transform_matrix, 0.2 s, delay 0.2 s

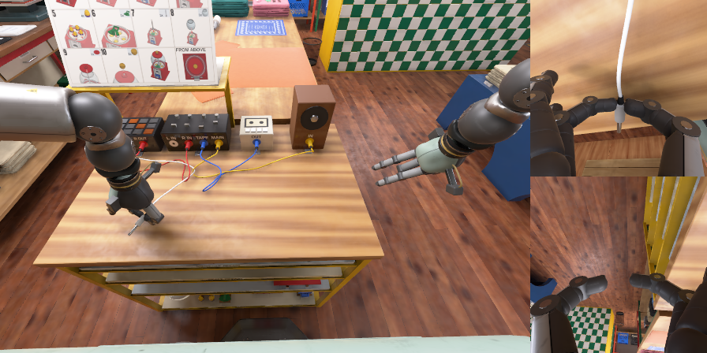R 503 -417 100, 31 -12 -94, 1 99 -12, 25, tips 0 -22 128, 23 102 129, 0 20 131, -23 102 129. L 421 310 36, -4 15 -99, -42 -90 -12, 6, tips 0 15 128, 23 -79 144, 0 -9 130, -23 -82 143. Base. Camera 131 -3 542, 64 -1 -77, -2 -100 0
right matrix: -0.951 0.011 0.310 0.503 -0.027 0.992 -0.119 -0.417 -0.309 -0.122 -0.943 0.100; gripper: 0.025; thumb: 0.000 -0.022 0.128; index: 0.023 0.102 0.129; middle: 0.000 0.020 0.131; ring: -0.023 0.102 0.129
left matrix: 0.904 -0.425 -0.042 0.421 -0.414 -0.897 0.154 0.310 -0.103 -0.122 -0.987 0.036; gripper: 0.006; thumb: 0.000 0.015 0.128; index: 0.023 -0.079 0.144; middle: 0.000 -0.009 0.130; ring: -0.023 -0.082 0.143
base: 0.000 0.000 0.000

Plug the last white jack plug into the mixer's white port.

right matrix: -0.950 0.011 0.311 0.503 -0.027 0.993 -0.118 -0.417 -0.310 -0.120 -0.943 0.100; thumb: 0.000 -0.023 0.129; middle: 0.000 0.021 0.131
left matrix: 0.996 0.031 0.089 0.439 0.024 -0.997 0.080 0.309 0.091 -0.077 -0.993 0.068; gripper: 0.000; thumb: 0.000 -0.005 0.115; index: 0.023 -0.078 0.145; middle: 0.000 0.020 0.108; ring: -0.023 -0.079 0.145
